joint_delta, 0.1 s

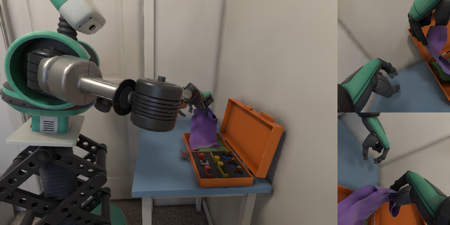R joints 89 45 -91 105 30 -26 26, 617 -26 912, 61 10 -79, 39 83 40, 0, tips 14 36 126, 24 48 125, 7 49 126, -10 41 60, -21 40 54. L joints 27 32 -35 119 -11 -60 55, 582 121 864, 53 -7 -84, -85 -4 -53, 25, tips 15 -27 124, 24 -66 126, 7 -67 125, -10 -40 66, -21 -39 60. Torso joints 203. Base. Camera 196 -760 1175, 29 90 -31, 95 -30 3

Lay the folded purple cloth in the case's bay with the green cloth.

R480486506483480516504500t501510497i499496498m499495498r500500500l500501499 L500500500500500500500501t500501500i500499500m500500500r500500500l500500500 B500500500
